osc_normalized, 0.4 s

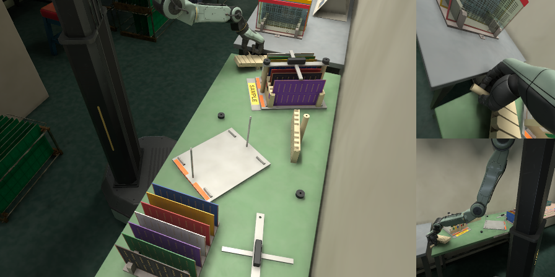R 565 279 20, -2 -6 -100, 97 22 -3, 13, tips 19 38 148, 31 70 150, 9 70 149, -14 50 71. Base. Camera 307 -1108 901, 2 68 -73, 100 -3 -1

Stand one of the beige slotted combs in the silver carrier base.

[0.004, -0.006, 0.031, 0.062, 0.017, -0.002, 1.00, 0.000, 0.000, 0.000, 0.000, 0.000, 0.000, 0.000, 0.000, 0.000, 0.000, 0.006, -0.016, 0.000, 0.000, 0.000]
